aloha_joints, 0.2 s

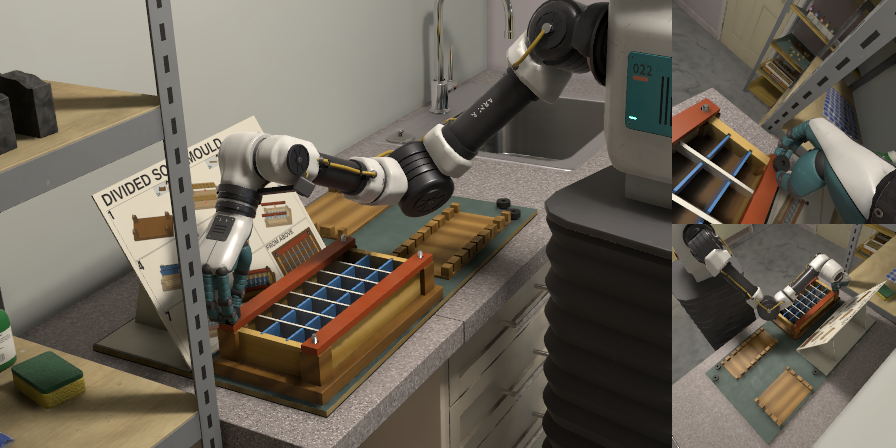R joints 22 37 96 48 -81 -13, 521 -391 110, 0 1 -100, 94 33 0, 17, tips 8 29 123, 24 60 124, 7 63 126, -10 41 57, -22 41 52. Torso joints 451. Base. Camera 1320 733 815, -61 -69 -39, -73 68 -6
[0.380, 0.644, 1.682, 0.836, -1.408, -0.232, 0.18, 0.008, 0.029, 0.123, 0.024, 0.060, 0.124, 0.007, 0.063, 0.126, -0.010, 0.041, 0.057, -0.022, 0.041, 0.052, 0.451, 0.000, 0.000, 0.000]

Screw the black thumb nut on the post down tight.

[0.383, 0.646, 1.683, 0.829, -1.414, -0.221, 0.22, 0.007, 0.026, 0.123, 0.024, 0.063, 0.124, 0.007, 0.066, 0.126, -0.010, 0.041, 0.058, -0.022, 0.041, 0.053, 0.451, 0.000, 0.000, 0.000]
